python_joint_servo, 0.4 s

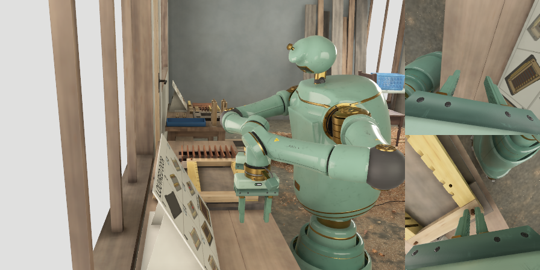R joints 89 -9 -85 96 117 -121 74, 359 122 58, 0 1 -100, -95 33 0, 13. L joints 93 81 -82 127 122 -108 -10, 399 362 83, 0 0 -100, 100 1 0, 56. Torso joints 228. Base. Camera 598 1220 553, -6 -96 -27, -100 6 2
right.servo_j([1.546, -0.157, -1.490, 1.673, 2.051, -2.112, 1.286])
right.gripper.move(0.013)
left.servo_j([1.628, 1.420, -1.439, 2.211, 2.137, -1.893, -0.167])
left.gripper.move(0.056)
torso.move(0.228)
base.move(0.000, 0.000, 0.000)

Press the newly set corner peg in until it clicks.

right.servo_j([1.581, -0.159, -1.476, 1.678, 2.093, -2.121, 1.301])
